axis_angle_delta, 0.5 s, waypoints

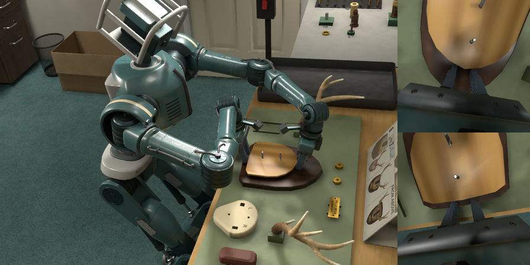R 348 -11 56, 23 2 -97, 3 -100 -2, 30. L 529 -9 55, -21 0 -98, -3 100 1, 31. Base. Camera 682 -1246 1118, -30 75 -60, 95 30 -10

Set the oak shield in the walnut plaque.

right position: 1.1 0.1 -1.2; rotation: 0.17 -0.99 -0.03 2.1; gripper: 3.0
left position: -1.1 -0.5 -1.5; rotation: -0.17 0.99 0.04 2.1; gripper: 3.0
base: 0.0 0.0 0.0
